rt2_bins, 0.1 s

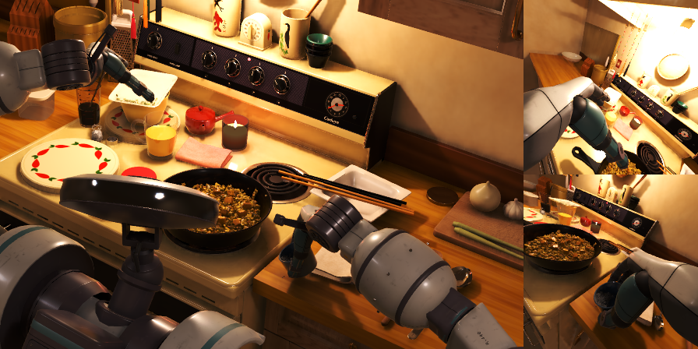R 621 -56 59, 4 27 -96, 91 39 14, 63, tips 22 12 153, 30 96 154, 6 95 155. L 581 359 348, 71 -32 -63, -43 -90 -3, 119, tips 21 13 152, 30 -130 154, 6 -130 154. Camera -703 -734 1173, 73 43 -53, 54 -84 7

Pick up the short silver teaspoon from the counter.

0 128 127 127 141 135 128 152 128 128 128 128 128 128 128 128 128 128 128 128 128 128 128 0 128 128 128 128 128 128 128 128 128
